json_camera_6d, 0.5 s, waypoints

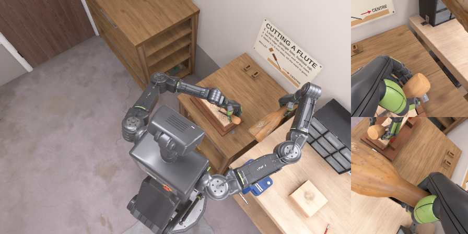R 560 -17 1294, 23 70 67, -52 -49 70, 0, tips 14 47 120, 21 45 124, 4 42 123, -12 47 122, -27 47 108. L 327 6 1413, 18 75 64, -86 43 -26, 32, tips 15 -20 125, 21 -68 125, 4 -67 126, -12 -62 122, -27 -63 109. Base. Camera 2278, -2 -42 -91
{"right": {"position": [0.560, -0.017, 1.294], "rotation": [-0.821, 0.513, -0.251, -0.521, -0.493, 0.697], "gripper": 0.000, "thumb": [0.014, 0.047, 0.120], "index": [0.021, 0.045, 0.124], "middle": [0.004, 0.042, 0.123], "ring": [-0.012, 0.047, 0.122], "little": [-0.027, 0.047, 0.108]}, "left": {"position": [0.327, 0.006, 1.413], "rotation": [0.469, 0.507, -0.723, -0.864, 0.432, -0.258], "gripper": 0.032, "thumb": [0.015, -0.020, 0.125], "index": [0.021, -0.068, 0.125], "middle": [0.004, -0.067, 0.126], "ring": [-0.012, -0.062, 0.122], "little": [-0.027, -0.063, 0.109]}, "base": [0.000, 0.000, 0.000]}

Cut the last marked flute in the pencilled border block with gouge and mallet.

{"right": {"position": [0.559, -0.017, 1.292], "rotation": [-0.821, 0.503, -0.271, -0.529, -0.488, 0.695], "gripper": 0.000, "thumb": [0.027, 0.082, 0.096], "index": [0.017, 0.013, 0.101], "middle": [0.006, 0.033, 0.117], "ring": [-0.012, 0.047, 0.122], "little": [-0.027, 0.047, 0.108]}, "left": {"position": [0.327, 0.007, 1.413], "rotation": [0.469, 0.508, -0.723, -0.864, 0.432, -0.257], "gripper": 0.017, "thumb": [0.017, -0.059, 0.111], "index": [0.020, -0.045, 0.116], "middle": [0.004, -0.059, 0.123], "ring": [-0.012, -0.057, 0.120], "little": [-0.027, -0.063, 0.109]}, "base": [0.000, 0.000, 0.000]}
